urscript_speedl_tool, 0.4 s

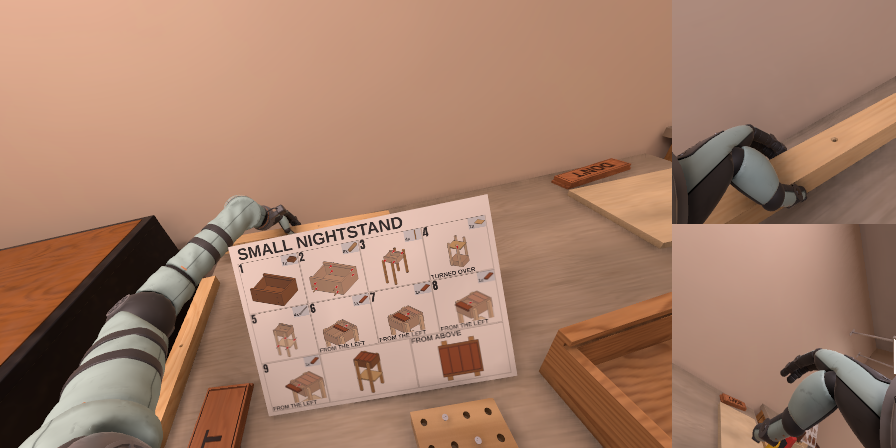R 364 157 162, 26 71 65, 27 -70 66, 64, tips 12 1 105, 18 77 106, 4 78 105. L -205 439 630, 42 91 2, 6 0 -100, 34, tips 12 -15 104, 18 -61 105, 3 -62 105. Base. Head 38 20. Camera 1223, -11 56 82, 98 20 0

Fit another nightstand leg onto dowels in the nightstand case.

speedl(in_tool([0.000, 0.000, 0.000, 0.00, 0.00, 0.00]), a=5) # right
rq_move(51) # right
set_thumb([0.000, 0.000, 0.000]) # right
set_index([0.000, 0.000, 0.000]) # right
set_middle([0.000, 0.000, 0.000]) # right
speedl(in_tool([0.086, -0.001, -0.181, 0.00, 0.00, 0.00]), a=5) # left
rq_move(196) # left
set_thumb([0.000, 0.000, 0.000]) # left
set_index([0.000, 0.000, 0.000]) # left
set_middle([0.000, 0.000, 0.000]) # left
set_base([0.000, 0.000, 0.000])
set_head([0.00, 0.00])
